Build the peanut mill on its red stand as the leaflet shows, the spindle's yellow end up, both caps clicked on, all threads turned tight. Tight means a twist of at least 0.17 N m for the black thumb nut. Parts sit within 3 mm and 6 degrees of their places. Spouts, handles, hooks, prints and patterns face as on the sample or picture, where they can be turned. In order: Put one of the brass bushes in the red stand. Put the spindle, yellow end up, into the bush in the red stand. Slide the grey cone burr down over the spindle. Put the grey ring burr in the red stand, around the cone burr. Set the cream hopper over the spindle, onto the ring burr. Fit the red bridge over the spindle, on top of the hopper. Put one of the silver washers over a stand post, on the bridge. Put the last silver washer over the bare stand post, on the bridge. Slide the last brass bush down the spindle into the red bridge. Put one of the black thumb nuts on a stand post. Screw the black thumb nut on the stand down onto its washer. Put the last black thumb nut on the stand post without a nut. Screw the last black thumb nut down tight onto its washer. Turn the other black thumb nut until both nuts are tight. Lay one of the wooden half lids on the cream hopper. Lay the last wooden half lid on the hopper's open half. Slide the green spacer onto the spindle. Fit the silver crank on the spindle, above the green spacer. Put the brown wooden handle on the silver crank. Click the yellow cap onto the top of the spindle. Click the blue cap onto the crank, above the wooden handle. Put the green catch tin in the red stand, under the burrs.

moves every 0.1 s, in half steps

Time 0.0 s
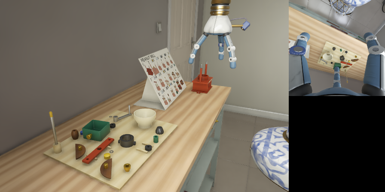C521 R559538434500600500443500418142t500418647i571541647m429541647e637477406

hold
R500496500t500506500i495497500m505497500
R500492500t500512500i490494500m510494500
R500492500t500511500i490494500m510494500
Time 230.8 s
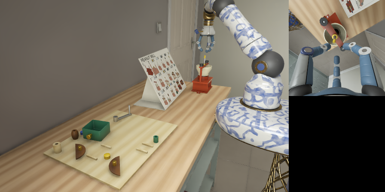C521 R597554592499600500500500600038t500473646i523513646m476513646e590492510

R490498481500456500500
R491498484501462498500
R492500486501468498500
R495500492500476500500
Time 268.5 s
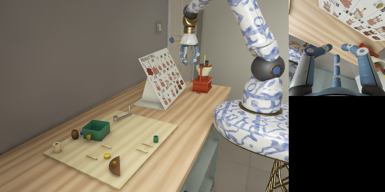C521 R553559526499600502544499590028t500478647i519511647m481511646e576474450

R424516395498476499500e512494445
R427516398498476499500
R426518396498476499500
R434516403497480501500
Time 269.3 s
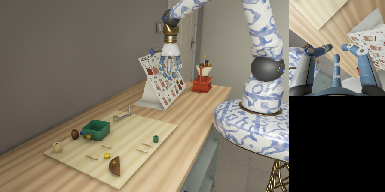C521 R526566487500600501516499599028t500478647i519511647m481511646e579474432

R493502489e500500496
Re502500501
hold
hold
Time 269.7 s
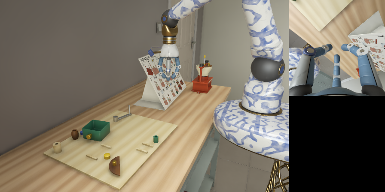C521 R525566486500600501516499599028t500478647i519511647m481511646e579474431

R492500486498496499500
R481504470498492499500
R468510450500488500500
R456514430501486503500
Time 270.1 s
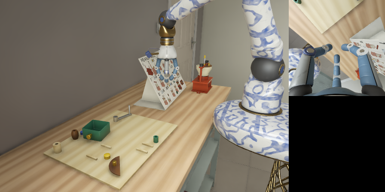C521 R523567481500600500512500599028t500478647i519511647m481511646e578475429

R446516410499482502500e489516462
R441520395498478499500
R437524389500476500500
R438524392499474502500
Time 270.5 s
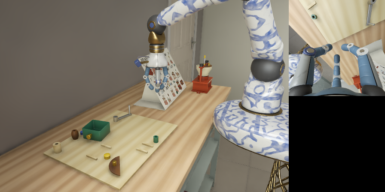C521 R508572458500600501494499600028t500478647i519511647m481511646e575480420

R439524390499474502500
R439526390499476502500e473538458
R439528390497476501500e469544458
R441530390497474501500e468546465
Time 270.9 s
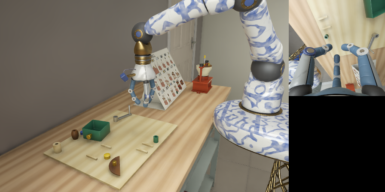C521 R495578433500600501475500597028t500478647i519511647m481511646e569488411

R441532390499474502500e465552468
R441534390499474502500e462558471
R441538390497472501500e459564474
R441542395497472501500
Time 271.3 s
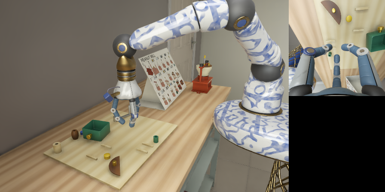C521 R482586408501600500456500590028t500478647i519511647m481511646e560501404

R449544408499476502500
R457544422499478504500
R468544448497484503500
R481542471497488501500
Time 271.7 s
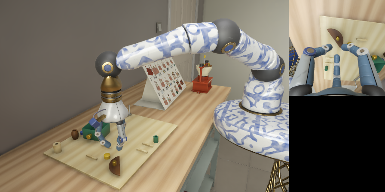C521 R473596391501600500442500581029t500478647i519511647m481511646e552516402

R490534488
R497524497
R499512502
hold
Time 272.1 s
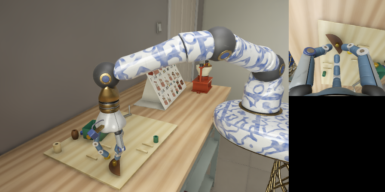C521 R472602389500600500440501580029t500478647i519511647m481511646e550520402

R499500502
hold
hold
R501512503
R500524504
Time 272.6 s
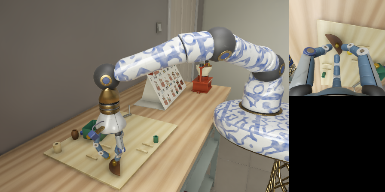C521 R472604390500600499440501580029t500478647i519511647m481511646e550520402

R501534503
R500536500
R500528500
R500518500
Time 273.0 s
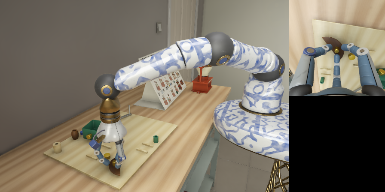C521 R472611390500600499440501580029t500478647i519511647m481511646e549523402

R500508500
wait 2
Rt500503500i498499500m502499500
Rt500505500i496497500m504498500
Rt500505500
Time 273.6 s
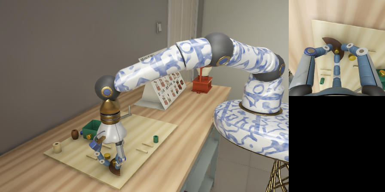C521 R472611390500600499440501580025t500480647i518510647m482511646e549524402

Rt500505500i498499500m504498500
R502502501502498501500t500505500i500500499m504498500
Rt500505500m504498500
Rt500505500m504497500
